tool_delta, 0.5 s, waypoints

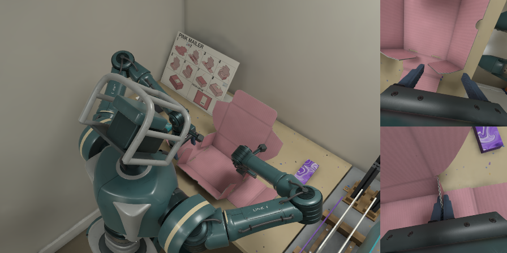R 253 1035 757, 31 89 34, 72 2 -70, 2. L -17 987 831, 9 99 8, -71 12 -69, 91. Base. Camera 1089, 0 71 70, 100 -1 0

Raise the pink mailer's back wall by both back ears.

R500499501500501500498 L500469510509500501500 B500500500
